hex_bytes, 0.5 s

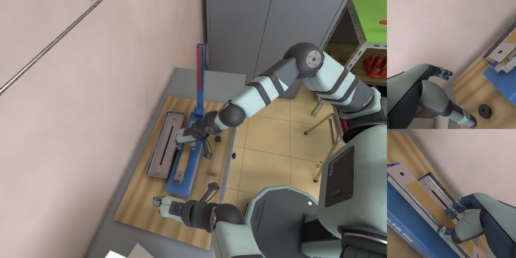R -81 623 326, -2 100 2, -97 -2 23, 25, tips 12 21 104, 20 58 105, 5 58 105, -8 36 47. L -134 623 122, -32 94 13, 92 34 -22, 81, tips 12 10 103, 20 -89 104, 5 -90 105, -8 -34 56. Base. Camera 734, -7 83 55, 100 9 0

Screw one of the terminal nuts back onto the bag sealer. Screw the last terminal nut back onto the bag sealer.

7FC8017CF7F87FD84EDF98138017F38008008008067F37F6800800800800800800800800800000800800800800800800800800800800800800800800800
